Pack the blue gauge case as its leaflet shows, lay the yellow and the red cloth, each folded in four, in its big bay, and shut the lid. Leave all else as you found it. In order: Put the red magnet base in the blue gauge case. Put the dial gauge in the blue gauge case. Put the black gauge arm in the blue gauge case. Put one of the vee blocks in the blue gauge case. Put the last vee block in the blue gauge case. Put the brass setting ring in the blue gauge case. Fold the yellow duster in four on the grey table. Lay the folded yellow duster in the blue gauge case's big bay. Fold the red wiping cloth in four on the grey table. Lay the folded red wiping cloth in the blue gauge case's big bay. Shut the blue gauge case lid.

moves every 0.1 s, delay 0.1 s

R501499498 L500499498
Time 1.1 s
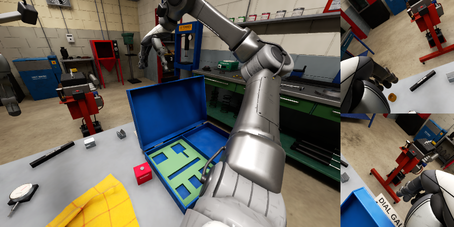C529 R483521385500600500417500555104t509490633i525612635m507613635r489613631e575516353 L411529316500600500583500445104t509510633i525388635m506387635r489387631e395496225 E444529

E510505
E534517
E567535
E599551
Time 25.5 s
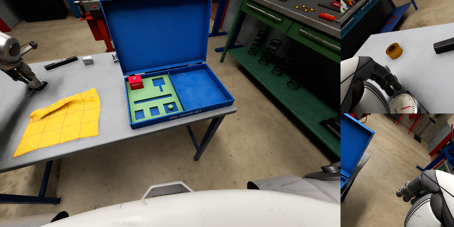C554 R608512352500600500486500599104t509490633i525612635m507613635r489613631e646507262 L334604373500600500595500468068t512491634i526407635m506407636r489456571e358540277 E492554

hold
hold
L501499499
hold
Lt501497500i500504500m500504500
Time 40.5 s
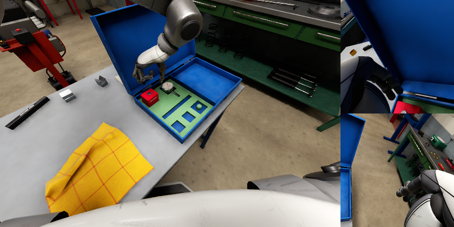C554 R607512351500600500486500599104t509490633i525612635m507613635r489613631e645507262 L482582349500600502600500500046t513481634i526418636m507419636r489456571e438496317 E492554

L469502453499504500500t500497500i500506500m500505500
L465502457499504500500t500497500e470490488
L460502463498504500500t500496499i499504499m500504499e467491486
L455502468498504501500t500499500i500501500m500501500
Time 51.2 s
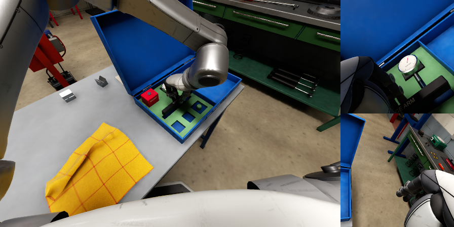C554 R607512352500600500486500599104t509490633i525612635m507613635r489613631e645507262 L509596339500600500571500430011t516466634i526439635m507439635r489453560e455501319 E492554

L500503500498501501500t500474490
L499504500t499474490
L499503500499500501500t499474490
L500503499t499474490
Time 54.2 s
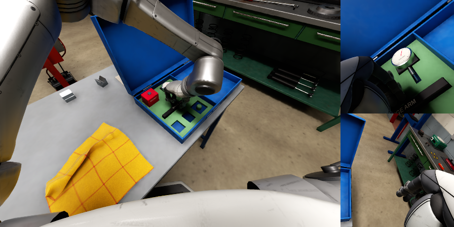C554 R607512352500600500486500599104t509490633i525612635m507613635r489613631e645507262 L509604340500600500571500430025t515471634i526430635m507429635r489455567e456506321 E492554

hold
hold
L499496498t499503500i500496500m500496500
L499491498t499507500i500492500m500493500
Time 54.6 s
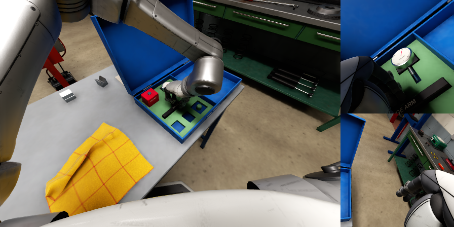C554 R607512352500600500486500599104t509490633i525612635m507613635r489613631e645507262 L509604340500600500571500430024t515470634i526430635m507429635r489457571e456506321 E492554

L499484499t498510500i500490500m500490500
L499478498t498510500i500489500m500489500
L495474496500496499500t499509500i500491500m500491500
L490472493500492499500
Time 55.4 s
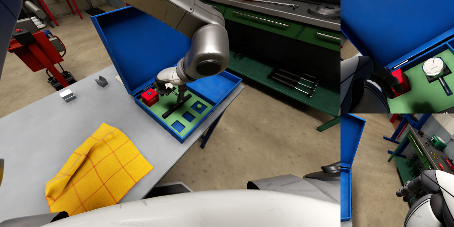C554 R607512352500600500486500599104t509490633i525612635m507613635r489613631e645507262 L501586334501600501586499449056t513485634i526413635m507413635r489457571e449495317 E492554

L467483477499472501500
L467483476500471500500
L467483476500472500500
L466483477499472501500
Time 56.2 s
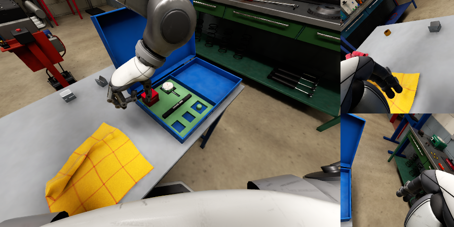C554 R608512352500600500486500599104t509490633i525612635m507613635r489613631e645507262 L474571314501600501595499530056t513485634i526413635m507413635r489457571e426487309 E492554

L467483477499471501500
L466484479499472500500
L465486486499472500500
L465489496499471500500e461501478
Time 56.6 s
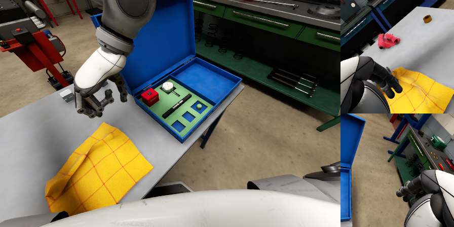C554 R608512352500600500486500599104t509490633i525612635m507613635r489613631e645507262 L460564305501600501575499566056t513485634i526413635m507413635r489457571e409483300 E492554

L465493509499471500500e465505480
L464496520499472500500
L463498528500472501500
L463500532500472501500
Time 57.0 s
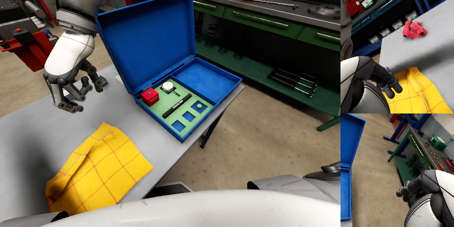C554 R608512352500600500486500599104t509490633i525612635m507613635r489613631e645507262 L445561311501600500540500592056t513485634i526413635m507413635r489457571e392485291 E492554

L463500533500472500500
L463500534501472500500e485511495
L463500534501472501500e489510497
L464500534501473501500e491511500
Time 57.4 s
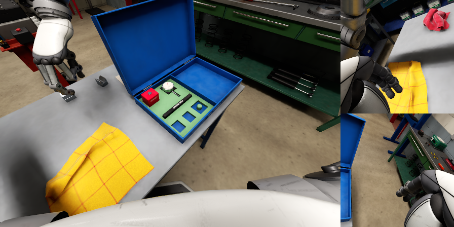C554 R608512352500600500486500599104t509490633i525612635m507613635r489613631e645507262 L429561326501600500498500600056t513485634i526413635m507413635r489457571e383491287 E492554

L464500534501473500500e492512502
L464500534501472500500
L464500534501472501500
L465501534501473501500
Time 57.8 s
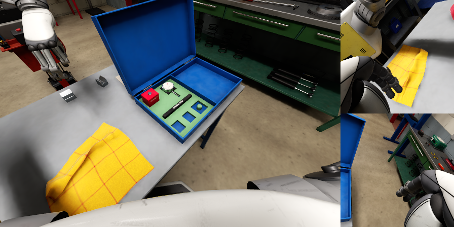C554 R608512352500600500486500599104t509490633i525612635m507613635r489613631e645507262 L413561341501600499457501590056t513485634i526413635m507413635r489457571e379496287 E492554

L473505534501476501500
L482512534501479501500
L496520533501484501500
L508527533501488501500
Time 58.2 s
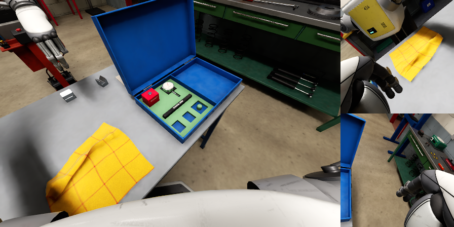C554 R608512352500600500486500599104t509490633i525612635m507613635r489613631e646507262 L403565356501600499429501570056t513485634i526413635m507413635r489457571e379504293 E492554

L517532533502491501500e519523529
L521536533502493500500e522525530
L522536530501494500500
L520535525501495500500
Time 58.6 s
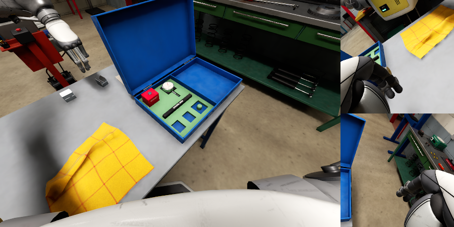C554 R608512352500600500486500599104t509490633i525612635m507613635r489613631e645507262 L409579370500600499420501560056t513485634i526413635m507413635r489457571e386514304 E492554

L515530518502497500500
L510524512502498500500
L506516505
L502509501
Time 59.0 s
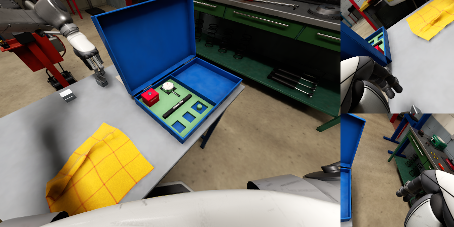C554 R608512351500600500486500599104t509490633i525612635m507613635r489613631e645507262 L414591377500600500417500556056t513485634i526413635m507413635r489457571e392524312 E492554

L500503499
hold
hold
L500503499
L500508500
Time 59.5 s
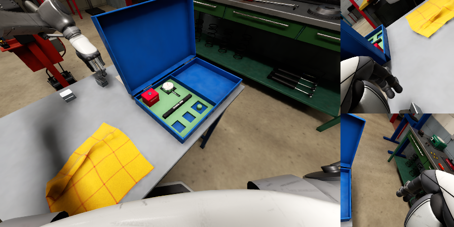C554 R608512351500600500486500599104t509490633i525612635m507613635r489613631e645507262 L415593378500600500417500556056t513485634i526413635m507413635r489457571e392525312 E492554

L499515500
L499519500500501500500
L499520500e503521505
L499518499
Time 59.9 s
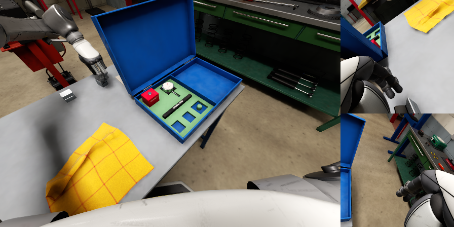C554 R608512352500600500486500599104t509490633i525612635m507613635r489613631e645507262 L415599378500600500417500556056t513485634i526413635m507413635r489457571e393529314 E492554

L499514498
L500508498
hold
hold
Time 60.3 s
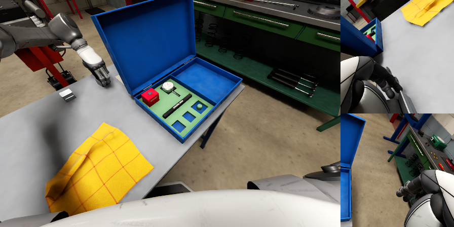C554 R608512351500600500486500599104t509490633i525612635m507613635r489613631e645507262 L415605378500600500418500557056t513485634i526413635m507413635r489457571e393534314 E492554

L499499499
hold
Lt501497500i500502500m500502500
Lt501493500i500505500m500505500
Lt501494500
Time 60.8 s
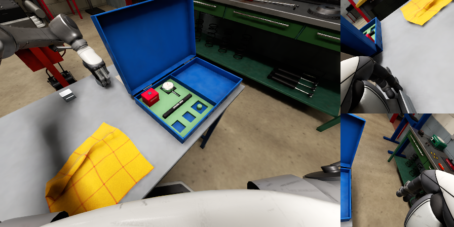C554 R608512351500600500486500599104t509490633i525612635m507613635r489613631e645507262 L415605379500600500418500557053t513483634i526414635m507414635r489457571e393534314 E492554

Lt501495500i500505500m500505500
Lt500501500i500505500m500505500
Li500505500m500505500
Li500501500m500505500
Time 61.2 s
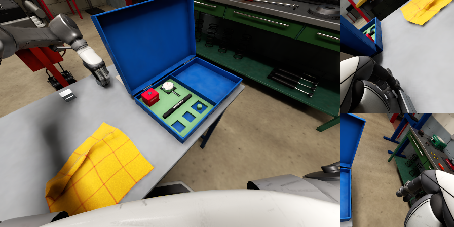C554 R608512351500600500486500599104t509490633i525612635m507613635r489613631e645507262 L415605378500600500418500557044t513480634i526421635m507421635r489457571e393534314 E492554

Lt501489498i499504499m500504498
Lt502477495i499509498m500507497r500500497
Lt503469492i499513497m499511496
Lt502472493m499512496r500500497
Lt502472493i499514497m499514496r500500497
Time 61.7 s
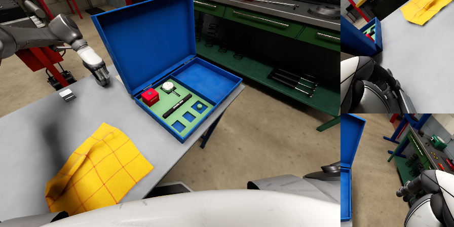C554 R608512351500600500486500599104t509490633i525612635m507613635r489613631e645507262 L415605379500600500418500557039t514478634i526422635m507422635r489457568e393534314 E492554

Lt502472493m500514496r500500497
Lt502472493r500500497
Lt502472493i498514497r500499497
Lt502472493r500499497
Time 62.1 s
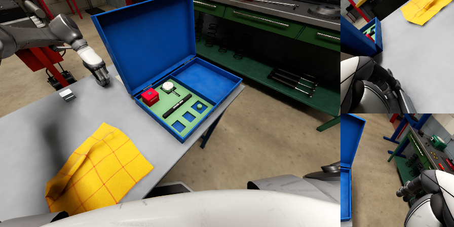C554 R608512351500600500486500599104t509490633i525612635m507613635r489613631e645507262 L415605379500600500418500557039t514478634i526423635m507423635r489457564e393534314 E492554

Lt502472492
L499498498t502472492r500499498
L500494498t502472492
L500486498t502472492r500498499
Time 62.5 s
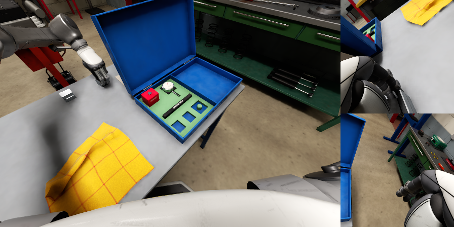C554 R608512351500600500486500599104t509490633i525612635m507613635r489613631e645507262 L414605378500600500418500557039t514478634i525423635m507423635r489455561e393534314 E492554

L499478498t502472492
L497470496t502472492
L495464492500501500500t502472492
L491461485500503500500t502472492
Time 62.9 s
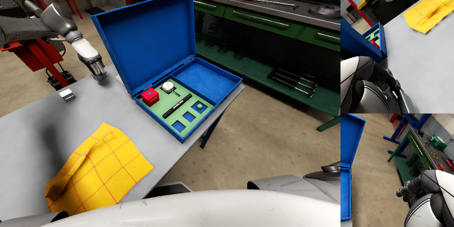C554 R608512351500600500486500599104t509490633i525612635m507613635r489613631e645507262 L414595378500600501418500557039t514478634i525423635m507423635r489454561e392529313 E492554

L486460478500504500500t501472492
L482459472499505500500t501472492
L480458468499506499500t501472492
L480459467500507500500t501472492
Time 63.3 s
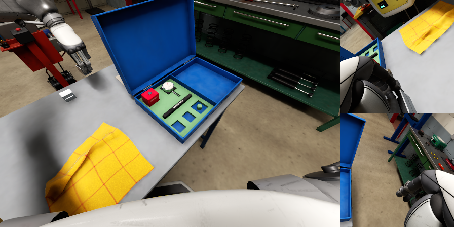C554 R608512351500600500486500599104t509490633i525612635m507613635r489613631e645507262 L408578368500600501422499562039t514478634i525423635m507423635r489454561e385517305 E492554

L484461466499509500500t501472492e488474477
L493467465499512500500t501472492e491477479
L506476464499517500500t501472492e494481482
L519485462499522500500t501472492e498483486
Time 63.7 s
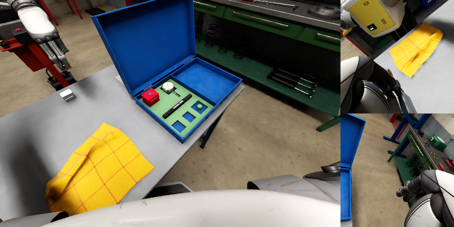C554 R608512352500600500486500599104t509490633i525612635m507613635r489613631e646507262 L403564354500600501432499574039t514478634i525423635m507423635r489454561e379506293 E492554

L531492462499526500500t501472492e502485491
L538497461499528500500t501472492e504488496
L540499460499529500500t501472492e507488499
L540499460499529500500t501472492e510488502
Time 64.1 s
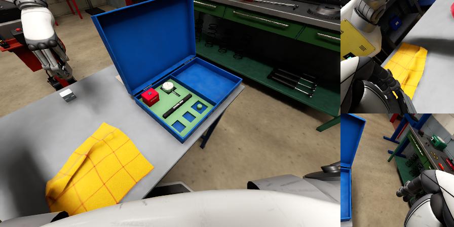C554 R608512352500600500486500599104t509490633i525612635m507613635r489613631e645507262 L417561338500600501465499594039t514478634i525423635m507422635r489454561e378499287 E492554

L541498460499529499500t501472492e513488505
L540498460499529499500t501472492
L540499460499530500500t501472492
L540499459499530500500t501472492
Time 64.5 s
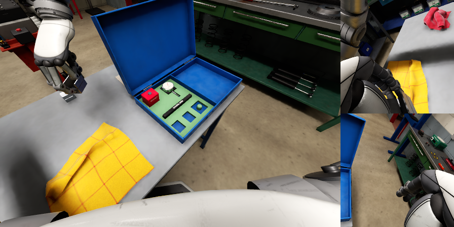C554 R608512352500600500486500599104t509490633i525612635m507613635r489613631e645507262 L434561321500600502508499600039t514478634i525423635m507422635r489454561e382493288 E492554

L540499459499529499500t501472492e526488514
L540500463498529499500t501472492e532487517
L539502468498529500500t501472492e537489521
L537504476499529499500t500472492e541492522
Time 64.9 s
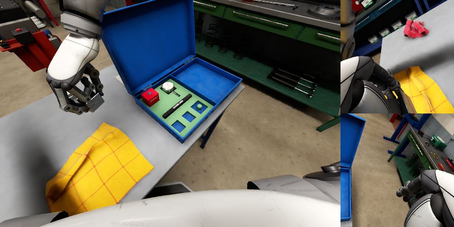C554 R608512352500600500486500599104t509490633i525612635m507613635r489613631e645507262 L451561305500600501550500586039t514478634i525423635m507422635r489454561e393487293 E492554

L535508486499529499500t500472492e543496523
L533511496499529499500t500472492e545501524
L532513503500529499500t500472492e545504523
L531513507500529499500t500472492e543506521
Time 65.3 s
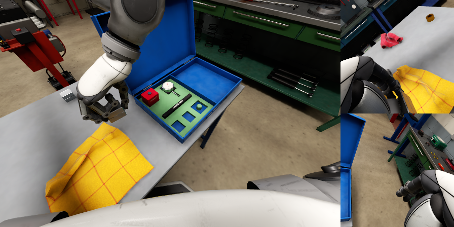C554 R608512352500600500486500599104t509490633i525612635m507613635r489613631e645507262 L467566301500600500582500557039t514478634i525423635m507423635r489454561e411485303 E492554

L531514508500529500500t500472492e542507518
L530514508500529500500t500472492e541507514
L531513507500529499500t500472492e538507511
L531513507501529499500t500472492e536507509
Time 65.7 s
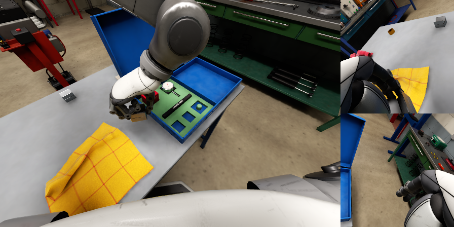C554 R608512352500600500486500599104t509490633i525612635m507613635r489613631e645507262 L480572305499600499599501516039t514478634i525423635m507422635r489454561e429487311 E492554

L530514508501529499500t500472492e534508508
L530514508500529499500t500472492e531508506
L530514508500528499500t500472492e529508504
L530514508501528499500t500472492
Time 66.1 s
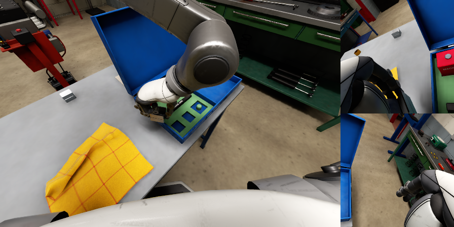C554 R607512352500600500486500599104t509490633i525612635m507613635r489613631e645507262 L494579309500600499596500473039t514478634i525423635m507422635r489454561e444491314 E492554

L529513508501528499500t500472492
L526515507501525499500t500472492
L520518506501520499500t500472492
L513519504500513499500t500472492
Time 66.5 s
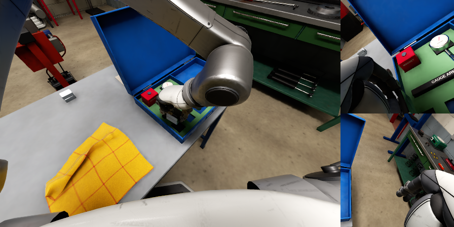C554 R607512352500600500486500599104t509490633i525612635m507613635r489613631e644507262 L506586313500600499579500438039t514478634i525423635m507423635r489454561e455494316 E492554

L506518502500507499500t500472492
L502515500t500472492
L500510499t499472492
L499504499t499472492
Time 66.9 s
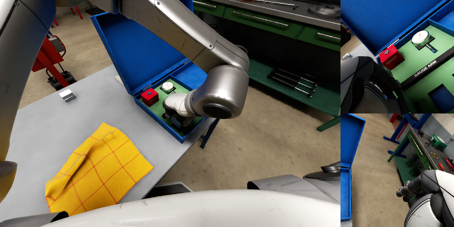C554 R607512352500600500486500599104t509490633i525612635m507613635r489613631e644506262 L509594313500600499572499431039t514478634i525423635m507422635r489454561e459500318 E492554

Lt499472492
Lt499472492i499514496
Lt499472492
Lt499472492
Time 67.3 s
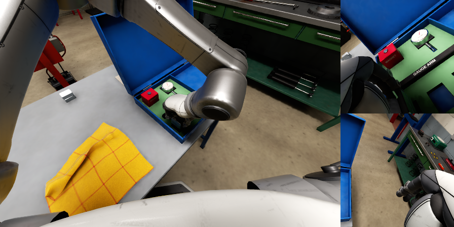C554 R607512352500600500486500599104t509490633i525612635m507613635r489613631e644507262 L509595314500600499572499431039t514478634i526423635m507423635r489454561e459501318 E492554

L499499499t499472492
L499500499t499472492
L499502499t499472492
L499503499t499472492
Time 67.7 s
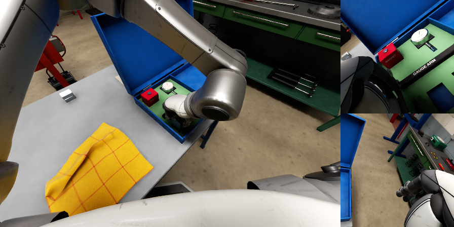C554 R607512352500600500486500599104t509490633i525612635m507613635r489613631e644507262 L509596314500600499572499431039t514478634i526423635m507423635r489454561e459501318 E492554

L500504499501501500500t499472492
L500504500t499472492
L499504500t499472492
L499504499t499472492
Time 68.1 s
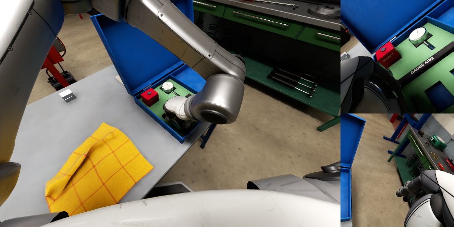C554 R607512352500600500486500599104t509490633i525612635m507613635r489613631e644507262 L509598314500600500572500430039t514478634i526423635m507423635r489454561e460502319 E492554

L499504499t499472493
L499504499t499472493
L499503499t499472492
L499503499t499472492
